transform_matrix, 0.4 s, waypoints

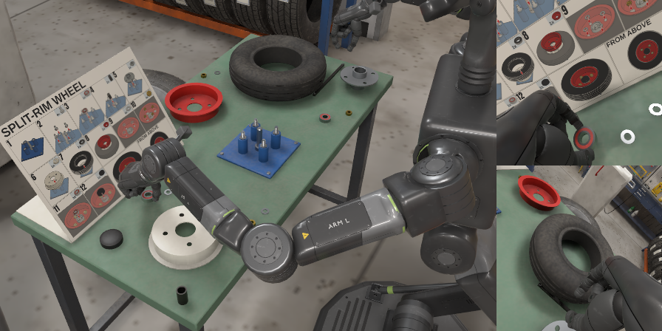R 371 -426 167, 0 0 -100, 100 -1 0, 11, tips 15 28 125, 15 65 125, 6 43 73, -10 40 66, -21 39 60. L 670 231 39, -1 -15 -99, -100 9 0, 17, tips 15 -24 125, 15 -68 126, 7 -44 64, -9 -41 57, -21 -40 52. Base. Camera 92 984 940, 29 -69 -66, -92 -38 0
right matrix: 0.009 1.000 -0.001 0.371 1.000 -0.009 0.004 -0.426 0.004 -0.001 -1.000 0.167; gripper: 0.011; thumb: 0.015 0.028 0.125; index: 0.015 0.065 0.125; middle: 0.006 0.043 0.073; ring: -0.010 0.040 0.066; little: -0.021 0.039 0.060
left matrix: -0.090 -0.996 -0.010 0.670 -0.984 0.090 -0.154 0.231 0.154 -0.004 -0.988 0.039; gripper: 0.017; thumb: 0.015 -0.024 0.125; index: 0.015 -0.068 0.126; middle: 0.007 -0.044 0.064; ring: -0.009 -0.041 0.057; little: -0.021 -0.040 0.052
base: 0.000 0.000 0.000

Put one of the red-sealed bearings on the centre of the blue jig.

right matrix: 0.009 1.000 0.000 0.370 1.000 -0.009 0.005 -0.427 0.005 0.000 -1.000 0.167; gripper: 0.010; thumb: 0.015 0.028 0.124; middle: 0.006 0.043 0.074; little: -0.021 0.039 0.059
left matrix: -0.087 -0.996 -0.008 0.625 -0.985 0.087 -0.152 0.156 0.152 -0.006 -0.988 0.071; gripper: 0.002; thumb: 0.015 -0.035 0.123; index: 0.016 -0.059 0.123; middle: 0.007 -0.045 0.063; ring: -0.010 -0.042 0.056; little: -0.021 -0.041 0.051
